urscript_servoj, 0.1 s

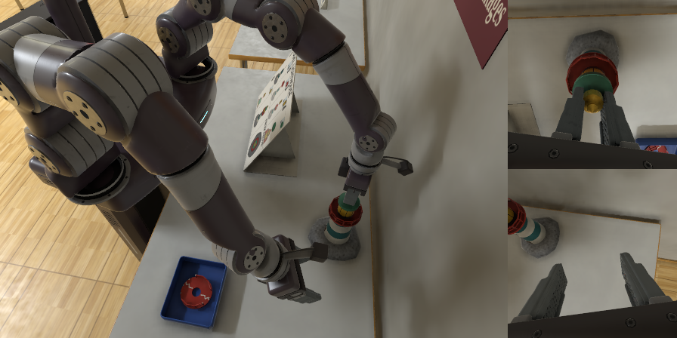R joints 8 14 55 89 103 21 41, 496 -173 284, 47 29 -83, 52 -85 0, 68. L joints -12 45 36 56 -1 43 -168, 537 88 236, 0 1 -100, 0 -100 -1, 24. Torso joints 848. Base. Camera 501 -413 917, -26 56 -78, 92 39 -3
servoj([0.1444, 0.2471, 0.9574, 1.5544, 1.8012, 0.3711, 0.7149]) # right
rq_move(70) # right
servoj([-0.2112, 0.7898, 0.6239, 0.9700, -0.0100, 0.7579, -2.9257]) # left
rq_move(191) # left
set_torso([0.848])
set_base([0.000, 0.000, 0.0000])

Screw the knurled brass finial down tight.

servoj([0.1444, 0.2459, 0.9577, 1.5552, 1.8015, 0.3711, 0.7146]) # right
servoj([-0.2102, 0.7877, 0.6249, 0.9717, -0.0101, 0.7581, -2.9265]) # left
rq_move(164) # left
set_base([0.000, 0.000, -0.0001])
